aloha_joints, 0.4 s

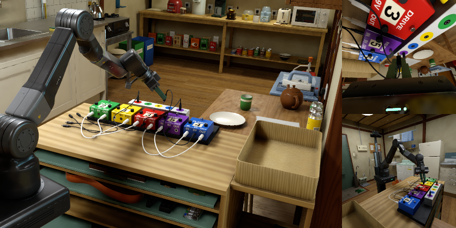R joints -10 54 66 -47 42 -101, 803 -28 153, 50 -41 -76, 63 78 0, 10. Torso joints 449. Base. Camera -536 -970 720, 77 52 -37, 57 -82 5
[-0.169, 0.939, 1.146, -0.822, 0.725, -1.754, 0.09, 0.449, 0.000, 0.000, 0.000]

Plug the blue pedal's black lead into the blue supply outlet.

[-0.149, 1.070, 1.136, -1.384, 0.570, -1.329, 0.00, 0.449, 0.000, 0.000, 0.000]
